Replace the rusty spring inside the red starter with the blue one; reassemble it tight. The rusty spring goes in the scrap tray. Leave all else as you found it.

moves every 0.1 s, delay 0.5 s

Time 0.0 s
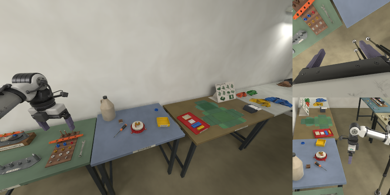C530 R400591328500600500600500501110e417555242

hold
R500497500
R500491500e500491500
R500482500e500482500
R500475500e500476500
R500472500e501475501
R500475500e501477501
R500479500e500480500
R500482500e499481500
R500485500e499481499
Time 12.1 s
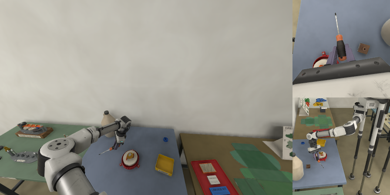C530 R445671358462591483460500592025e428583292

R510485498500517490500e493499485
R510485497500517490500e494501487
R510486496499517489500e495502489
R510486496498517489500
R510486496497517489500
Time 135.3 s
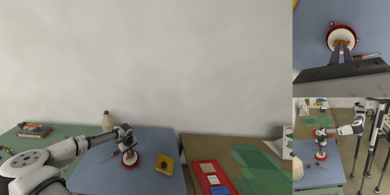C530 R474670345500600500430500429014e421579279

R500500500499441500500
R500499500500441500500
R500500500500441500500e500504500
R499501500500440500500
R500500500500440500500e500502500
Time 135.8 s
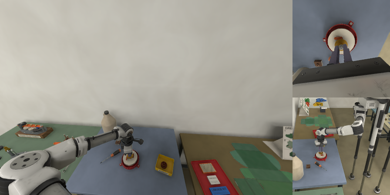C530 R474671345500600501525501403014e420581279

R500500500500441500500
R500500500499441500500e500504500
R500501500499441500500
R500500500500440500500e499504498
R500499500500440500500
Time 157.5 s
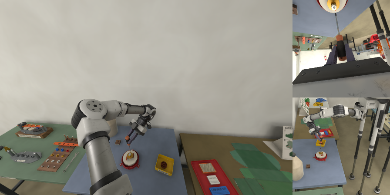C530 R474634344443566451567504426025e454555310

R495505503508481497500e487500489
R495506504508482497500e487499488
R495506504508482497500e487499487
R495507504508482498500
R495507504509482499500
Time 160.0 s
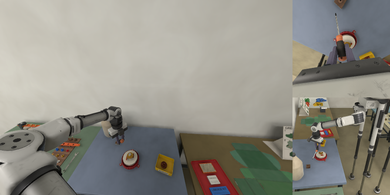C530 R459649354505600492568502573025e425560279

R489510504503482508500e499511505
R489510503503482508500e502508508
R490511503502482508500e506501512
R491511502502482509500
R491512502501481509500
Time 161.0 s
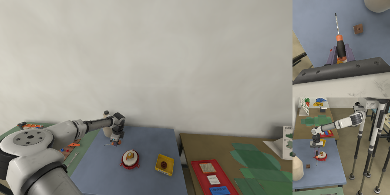C530 R449659358480598502514501599025e427562284

R498521498497482508500
R499522497497482508500
R499523497497482508500
R499522497496483508500
R500520498496485507500e512529516
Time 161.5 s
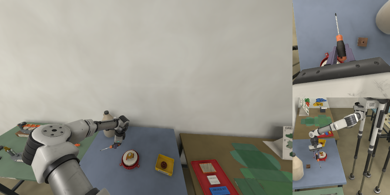C530 R445668358465593491477500597025e431567293

R501518498497489505500e508526510
R500515499499493503500e502522503
R500512500
R500510500
R501507500
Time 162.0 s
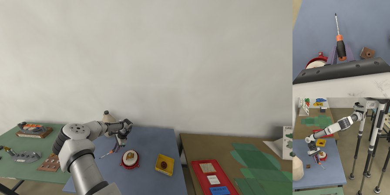C530 R444679357458587474448500585025e438577304

hold
R500501500
hold
R500501500500500499510
R500501500500500499509
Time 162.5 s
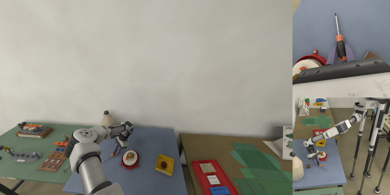C530 R444686357457584467438500579025e440587306

hold
R500501500500500500500
hold
hold
R500499500
R499490500
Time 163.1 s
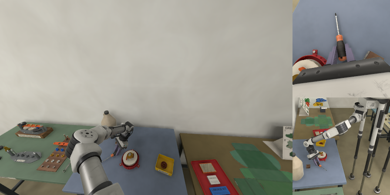C530 R444687357457584467439500579025e440588307

R500479499500500499540
R501469495502500497540e488475487
R501464490505500494540e481469478
R501458484508500491540e474464466
R502456480509500489540e472463457
R503459480508500489540
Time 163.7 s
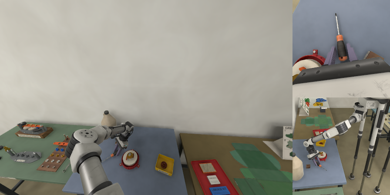C530 R444686356457584467439500579034e440587306

R502465484507500490539
R502476489505500493500
R501485493503500495500
R501493497
hold
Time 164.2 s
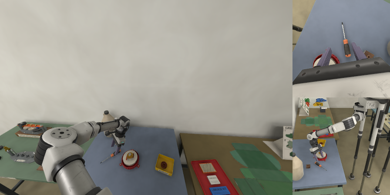C530 R445667351467591475439499579071e430571293

hold
hold
hold
hold
hold
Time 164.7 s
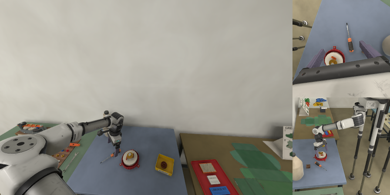C530 R446655345478596483439500579110e424564280

hold
hold
hold
hold
hold
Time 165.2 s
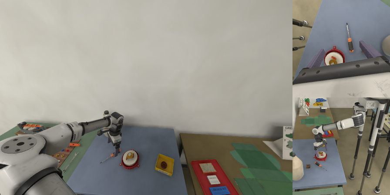C530 R446655345478596483439500579110e424564280

hold
hold
hold
hold
hold
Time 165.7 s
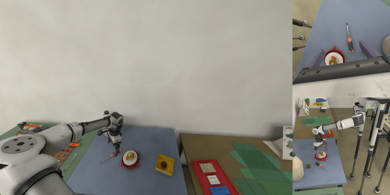C530 R446655345478596483439500579110e424564280

done
